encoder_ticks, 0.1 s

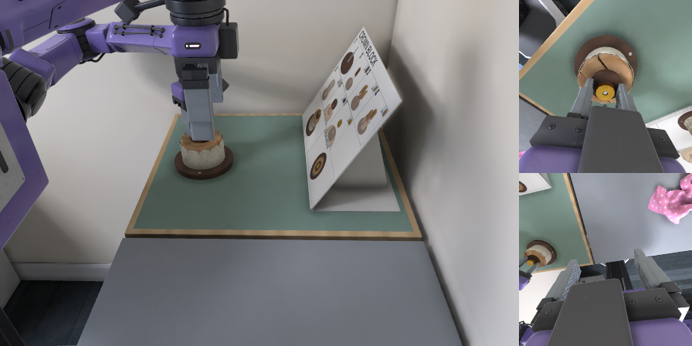R joints 140 1 62 61 104 120 -170, 489 16 343, 0 0 -100, 0 -100 0, 94. L joints 145 91 41 122 -47 -119 -157, 396 388 101, 0 0 -100, 75 66 0, 40. Torso joints 657. Base. Camera 582 -494 614, -4 80 -59, 100 3 -3
3643,2064,2758,2746,3229,3411,112,94,3702,3083,2520,3435,1513,699,261,40,657,0,0,2048

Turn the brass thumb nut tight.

3643,2064,2759,2746,3229,3410,113,94,3698,3083,2523,3435,1513,699,551,40,657,0,0,2048
